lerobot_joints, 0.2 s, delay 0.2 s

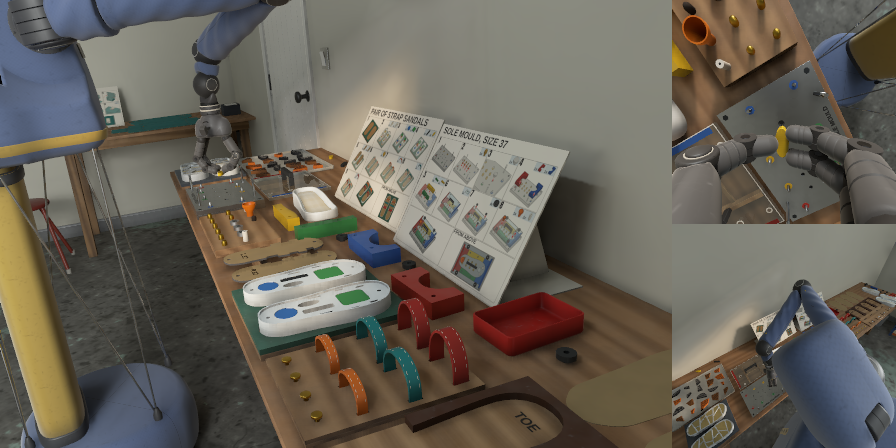R joints 97 35 -118 138 -70 -14 52, 466 -144 96, 0 0 -100, -74 67 0, 8, tips 0 -18 160, 15 11 161, -15 13 161. Torso joints 784. Base. Camera -34 -1858 474, 43 84 -32, 87 -48 -9
{"j1.pos": 96.9, "j2.pos": 35.0, "j3.pos": -117.7, "j4.pos": 138.5, "j5.pos": -69.7, "j6.pos": -13.7, "j7.pos": 51.9, "grip.pos": 5, "thumb_x.pos": 0.0, "thumb_y.pos": -18.4, "thumb_z.pos": 159.9, "index_x.pos": 15.2, "index_y.pos": 11.2, "index_z.pos": 160.9, "middle_x.pos": -15.2, "middle_y.pos": 13.4, "middle_z.pos": 160.5, "t1.pos": 783.6, "forward.pos": 0.0, "left.pos": 0.0, "turn_left.pos": 0.0}

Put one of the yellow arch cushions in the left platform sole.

{"j1.pos": 98.9, "j2.pos": 49.4, "j3.pos": -121.6, "j4.pos": 141.6, "j5.pos": -69.8, "j6.pos": -15.5, "j7.pos": 48.6, "grip.pos": 0, "thumb_x.pos": 0.0, "thumb_y.pos": -7.4, "thumb_z.pos": 153.0, "index_x.pos": 15.2, "index_y.pos": 2.5, "index_z.pos": 156.5, "middle_x.pos": -15.2, "middle_y.pos": 5.6, "middle_z.pos": 156.4, "t1.pos": 782.3, "forward.pos": 0.0, "left.pos": 0.0, "turn_left.pos": 0.0}
